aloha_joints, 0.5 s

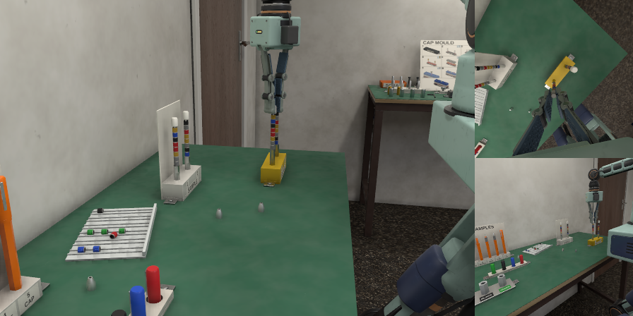R joints 91 68 91 114 110 -82 -120, 396 -234 178, 0 0 -100, -62 -79 0, 11. Torso joints 345. Base. Camera 298 717 340, 18 -94 -29, -98 -18 0
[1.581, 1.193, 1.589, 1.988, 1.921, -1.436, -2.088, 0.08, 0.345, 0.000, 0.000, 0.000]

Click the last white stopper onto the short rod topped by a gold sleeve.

[1.578, 1.201, 1.575, 1.993, 1.909, -1.426, -2.085, 0.21, 0.345, 0.000, 0.000, 0.000]
